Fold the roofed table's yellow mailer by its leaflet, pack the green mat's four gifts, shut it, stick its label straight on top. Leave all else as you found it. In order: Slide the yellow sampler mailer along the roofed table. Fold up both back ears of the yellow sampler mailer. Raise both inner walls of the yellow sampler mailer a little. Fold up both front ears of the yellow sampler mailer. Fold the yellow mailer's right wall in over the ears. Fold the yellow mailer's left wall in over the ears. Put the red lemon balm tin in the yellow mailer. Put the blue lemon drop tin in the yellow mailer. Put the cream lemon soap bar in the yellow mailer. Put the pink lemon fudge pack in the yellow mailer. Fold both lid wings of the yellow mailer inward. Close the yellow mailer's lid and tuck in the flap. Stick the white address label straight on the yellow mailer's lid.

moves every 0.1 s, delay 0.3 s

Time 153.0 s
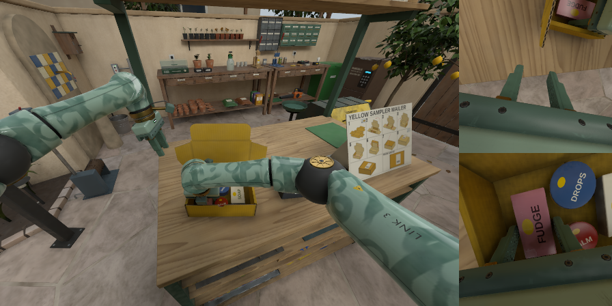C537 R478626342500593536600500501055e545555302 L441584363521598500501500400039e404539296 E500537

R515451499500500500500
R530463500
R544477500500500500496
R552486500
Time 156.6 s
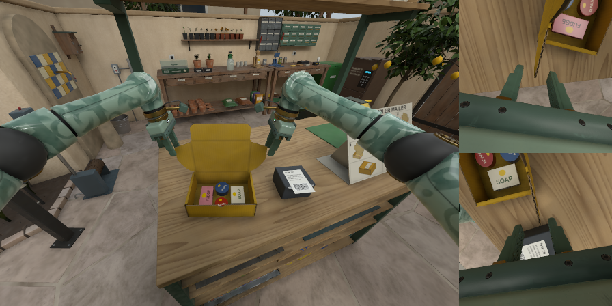C537 R532584363479598500499500600038e582542302 L455584363521598500501500400028e411538299 E500537

R499499498500502500500 L500499498500497500500
R498499492501515500500 L501500492501484500500
R497500486502530499500 L503500486502470501500e477491489
R495500482502539499500 L506500483502461501500e479485488
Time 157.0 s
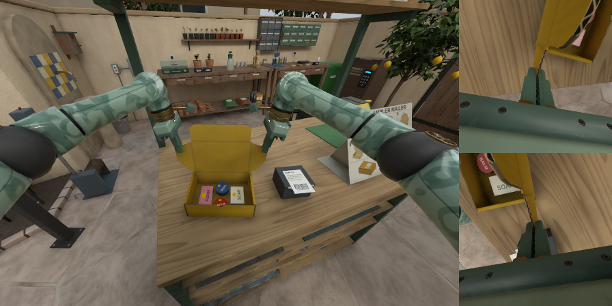C537 R531584363480598500500500600002e581542302 L456584363521598500503500400002e412538299 E500537

R492500481501544500500 L509500482502456501500e486484491
R489501481501546501500 L512501482502454500500
R487502482502546501500 L514501483503455500500
R485502484502545502500 L516502485503455499500
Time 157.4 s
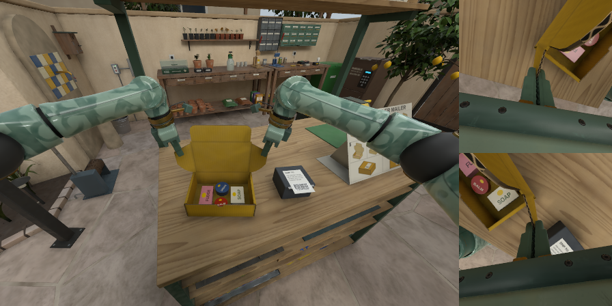C537 R530585357483598512544497590002e589541300 L458584358517598512548502412002e404535296 E500537

R484503486502545503500 L517502487503456497500
R484504487504542505500 L517504488506459496500
R486507487508535505500 L515506488509465496500
R492511485514522505500 L510510486515478497500
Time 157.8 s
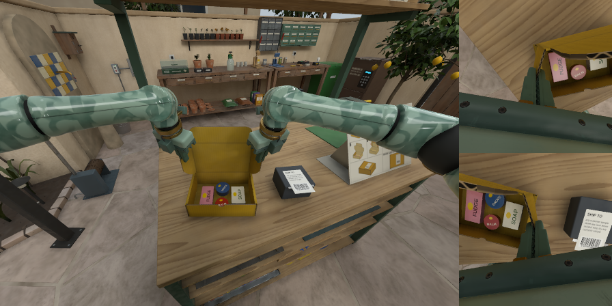C537 R524585350495596526595496532002e589532299 L464585351505597525596502472002e404526294 E500537

R497514483518510503500 L505514484519491498500
R500517482521504501500 L502517483522497500500
R500519483522501500500 L501520484523499501500
R501521485523500500500 L501522486524500501500
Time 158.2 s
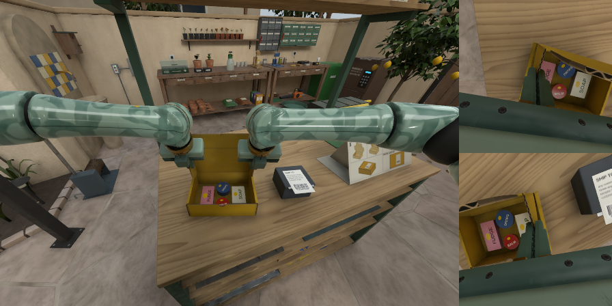C537 R520589344501588548600502496002e589529299 L469589345499588547600498508002e404522293 E500537

R500522487523500500500 L501523487524501501500
R500521490522500500500e491535505 L501523490522501501500e507542510
R499518493519500500500e495544501 L502520492519500501500e504551507
R499510496511499500500e499531499 L501512495511500501500e502536501
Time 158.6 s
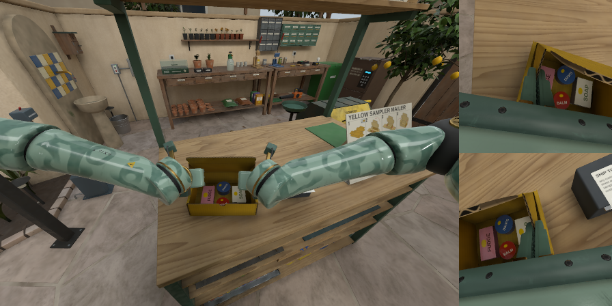C537 R520597338500568573600504496002e589534300 L469596339498569573600495507002e404527295 E500537

R499502498504499500500 L501505498
L501502500500500501500
hold
hold
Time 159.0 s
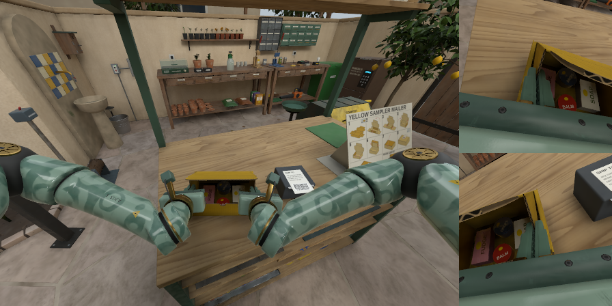C537 R520604335500550587600506497002e587550300 L469603336498550587600494506002e405545297 E500537

L500501500499500501522
hold
hold
hold
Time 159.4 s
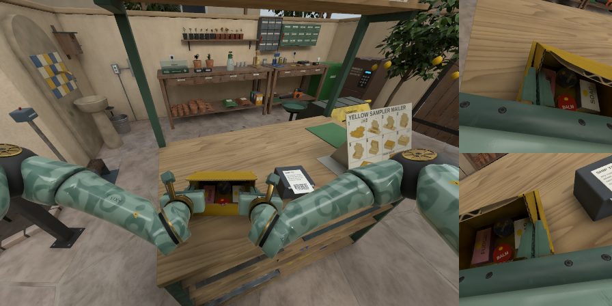C537 R520604335499550587600506497002e586550301 L469603336498550587600493506007e405545297 E500537

L500498498501502501500
L498494490505515503500e474506485
L495490482508528505509e450507468
L490492484504532504500e445488459
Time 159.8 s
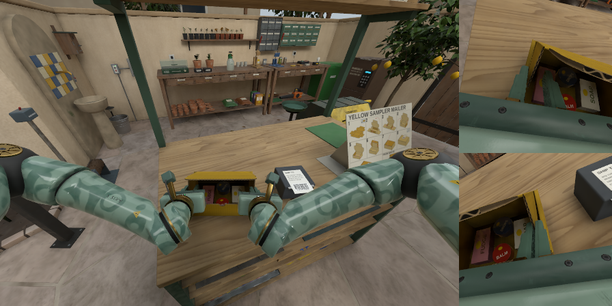C537 R519604335499551586600505498002e586550301 L469603336499550587600494505024e405545297 E500537

L488496492499531503500
L489496496497531502500e454479450
L489493496498532500500e460492447
L489489495500533498500e468493452
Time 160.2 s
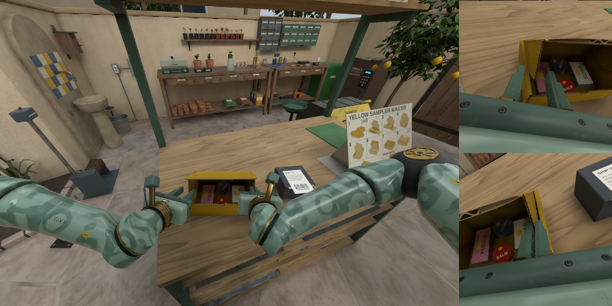C537 R520604335499550586600505498002e587550301 L467600331529545584595500467033e389544286 E500537

L491483494501533494500
L493480492499531491500
L495481492488523487500
L497484495475513484500
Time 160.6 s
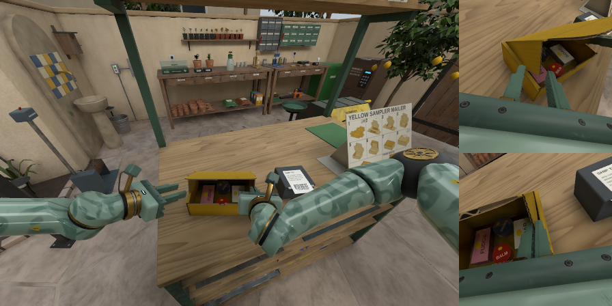C537 R520603335499550586600505498002e587550301 L462596329565545561569498428033e372538265 E500537

L501486497468506484500e505498510
L502490498465502486500
L502492498465499487500
L503492499464498487500e507500513
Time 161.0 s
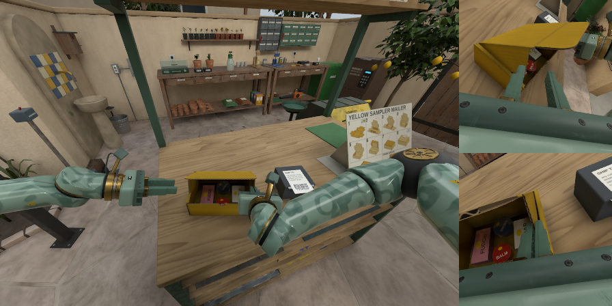C537 R520603335499550586600505498002e587550301 L460588326588538529542467416033e369538259 E500537

L504493499464497488500e505506510
L504495498464497489500
L504495498465497489500
L504494498465496490500
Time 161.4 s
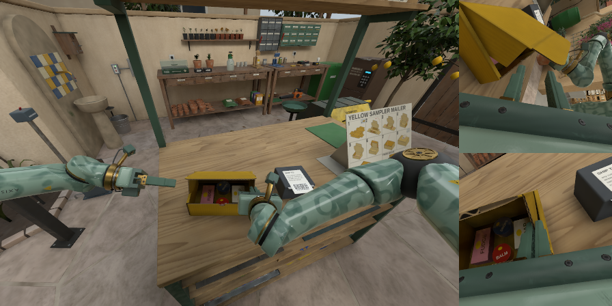C537 R520604335499550586600505498002e586550301 L462585325595529510530417454033e372538266 E500537

L505494498464496490500
L506495499464497489500
L508495499464497489500
L510495499466496490500
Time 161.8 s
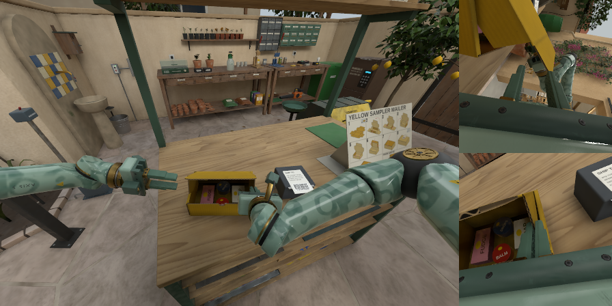C537 R520604335499550586600505498002e586550301 L463583325598519502519402499033e374539269 E500537

L521495498472497492500
L533497498481498494467
L525498500490499497500
L509499500
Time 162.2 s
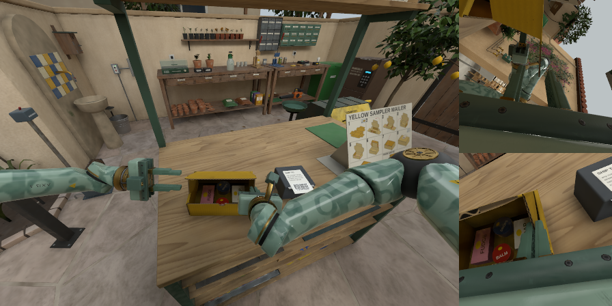C537 R520604335499550586600505498002e587550301 L467581325600504501503414551033e377540273 E500537

hold
hold
hold
R500499499500500500522
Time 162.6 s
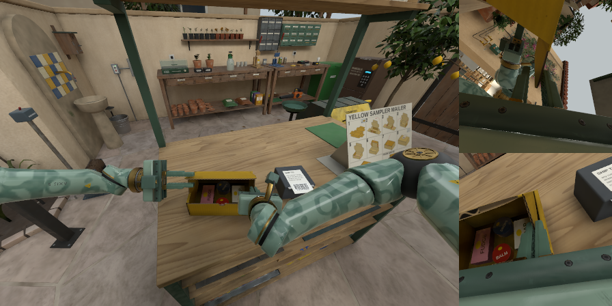C537 R520604335499550587600505498002e587550301 L475580325600500502499422562003e381541278 E500537

hold
hold
hold
R500499499501499500500
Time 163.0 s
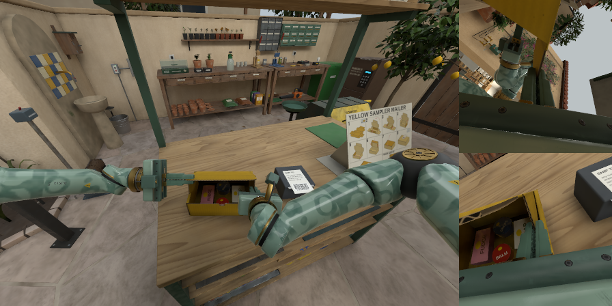C537 R520603335499550587600505498024e586550301 L475580325600500502499421562002e380541278 E500537

R502495491505487498500e522504491
R505490482509474496500e545500481
R512490485508468498500e556481472
R516493493504466499500e558462464
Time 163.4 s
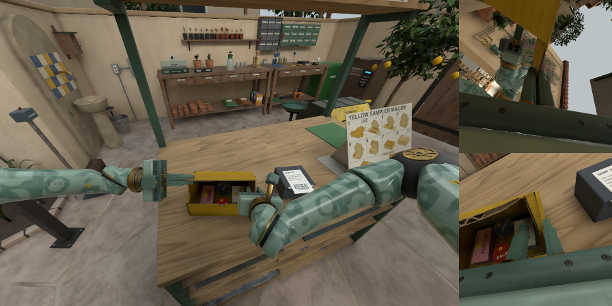C537 R520603334493547588600504506024e590551299 L476580325600500501499421562002e381541278 E500537

R520493500496468496500
R524489504489472491500e537445459
R522486506487477490500e522451466 Le500499500
R514487505490486493500e505463482
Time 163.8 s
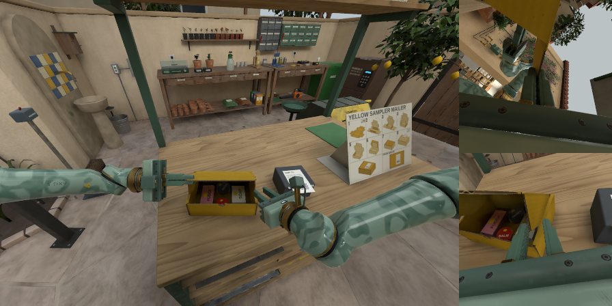C537 R526599330455544577586499551024e613537285 L475580325600500501499421562002e380541278 E500537

R508491505493493496500e497473493
R506494504494495496500e494479497
R505494504494495496500e495481497
R506494504494496495500e494484498
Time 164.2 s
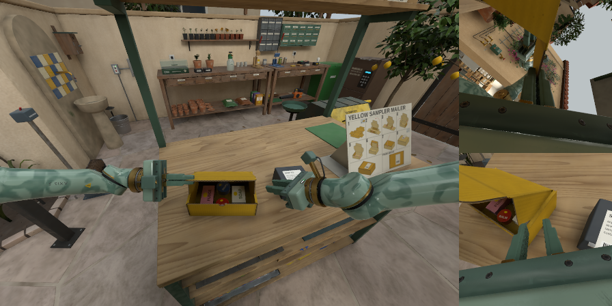C537 R533595332444560557571499570024e618521276 L475580325600500501499421562002e381541278 E500537

R506493504494496496500e497489497
R506493504495496496500e497492498
R505493504495495496500e496491499
R503493503494494497540e496493500
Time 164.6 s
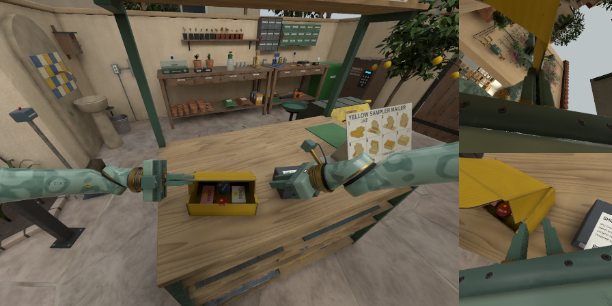C537 R536593334445568549567501574024e617515275 L475580325600500501499421562002e381541278 E500537

R500494503493493499540e502505501
R497494503492492501540e507518503
R497494502491492502529e508526505
R497494502492492502500e505523506
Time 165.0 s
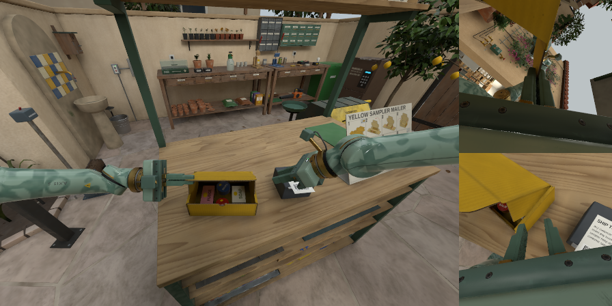C537 R537589336444574537560505580059e616512274 L475580325600500501499421562002e381541278 E500537

R498494503492492501500e501520508
R497493503491491502500e497518511
R492491506485485505500e487526522
R485488508480479508500e473535535
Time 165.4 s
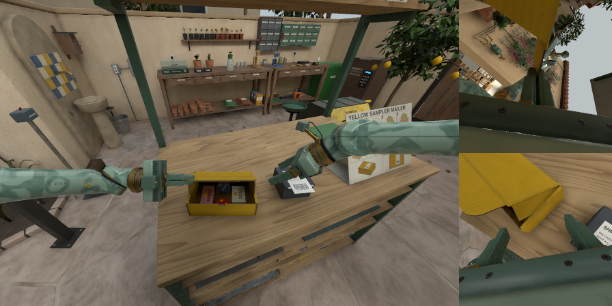C537 R536587338439577520550517585088e618522277 L475580325600500501499421562002e381541278 E500537

R482489506481480509500e469540534
R483491504485485508500e469546528
R486493503488488506500e466551524
R487494503488488505500e456552522
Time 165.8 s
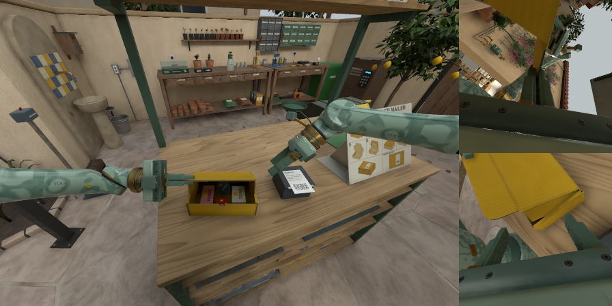C537 R531582340431571484524543587088e609536289 L475580325600500501499421562002e381541278 E500537

R477498502489489504500e446542521
R460500501490491503500e439527518
R449501498494495502500e446516514
R447503496498498500500e458510507
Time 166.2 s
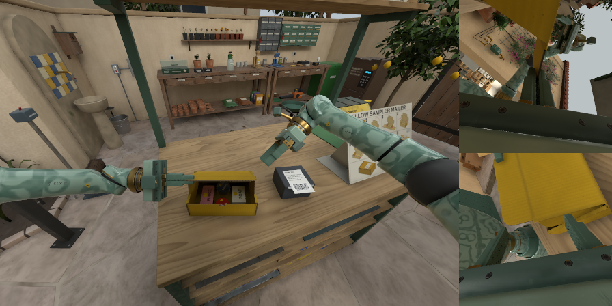C537 R524579342430559459503560580088e590556298 L475580325600500501499421562002e380541278 E500537

R448503496
R448504496
R452508492
R458513488
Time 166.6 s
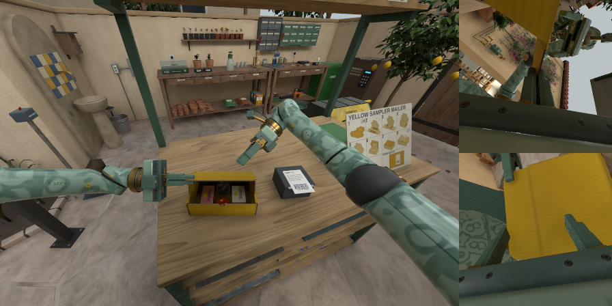C537 R502581341431555452498564577088e569561303 L475580325600500501499421562002e381541278 E500537

R473513489
R489510492
R499505496
R501502498
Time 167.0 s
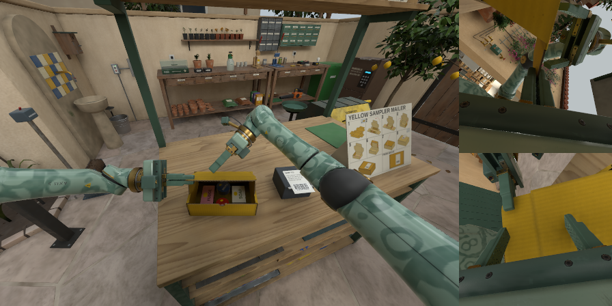C537 R484586337432555452498564577088e560565302 L475580325600500501499421562002e381541278 E500537

L500500500
hold
L500500500501499500500
R500501499502498497500 L499505498514500500500
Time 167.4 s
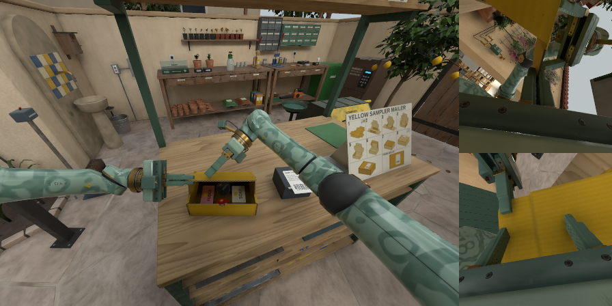C537 R484587336431555453498564577088e560567302 L475580325600500501499421562002e381541278 E500537

R499502499506496493500 L498512494533501501500
R498503498510493488500 L498518494546501501500
R499504497512490485497 L499522496553500501500
R500505496514489481500 L499523500555500501500e501523498
R500506496516489479496 L499523505556500501500
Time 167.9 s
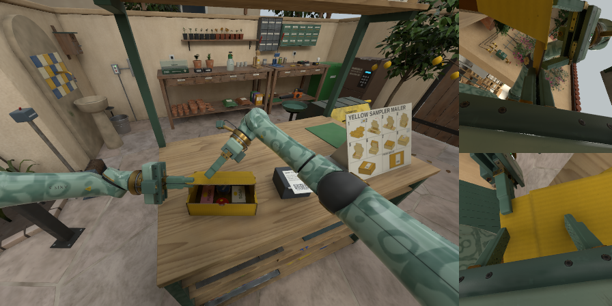C537 R483588336437563454499559581088e558563302 L475584323600500501500406533002e379547276 E500537

R500506498515490477500 L500521510556500501500
R500506498514491477500 L500518513555500501500
R500505499511493480500 L500512510539499502500
R501503499507495484500
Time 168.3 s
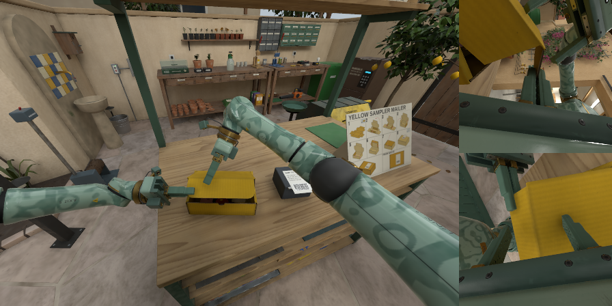C537 R483590334466586462499540592081e550554304 L475593324600499500499412453003e381558276 E500537

R501501499504497489500 L501496496489499501500
R500501500502498493500 L500489489466499501515
R500501500501499496500 L500487489463500501500
L499490493473500500500
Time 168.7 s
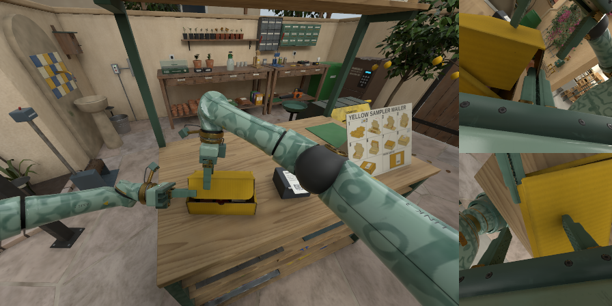C537 R483592334493596473499527596081e542549303 L475598327600499501500440420003e383562276 E500537

L485494496484500500500
L465496498491500500500e488487488
R500499499 L459497506491499504500
L466496517487498509540
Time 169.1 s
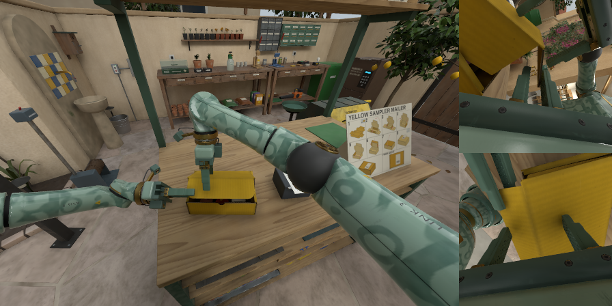C537 R483593334501597475499525597081e538547302 L474593323600500501500409458018e379556274 E500537

L482497530486498514540
L496499541487497519540
L504500547488496522540
L505501548489496523540
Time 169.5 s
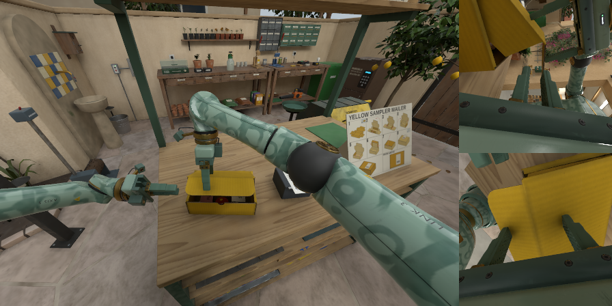C537 R483592334501597475499525597081e539547302 L459592328600509503510404474047e377548273 E500537

L507501549490497521514
L511501549492497519500
L519502547495497513500
L529504543498498506500
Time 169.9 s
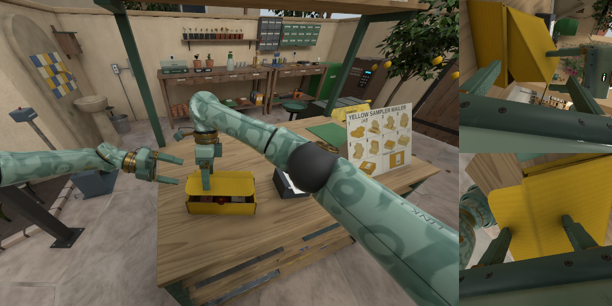C537 R483592334500597475499525597081e539547302 L459592346593537502537408491105e386539284 E500537

L537512530
L544520516501500500500
L545526506
L545529501
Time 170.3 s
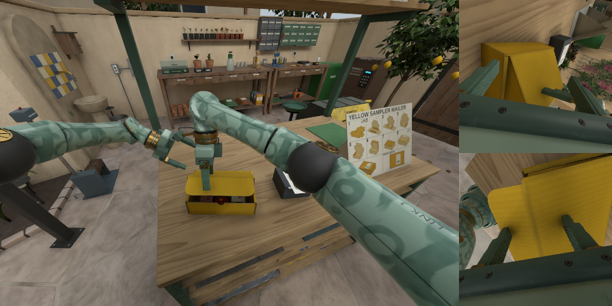C537 R483592334500597475499525597081e539547302 L469594368584555501555416501110e415541301 E500537

L532522496
R500500499501500500490 L514510490
R500502501506500500500 L502502491
R499505503514500500480 L500499495
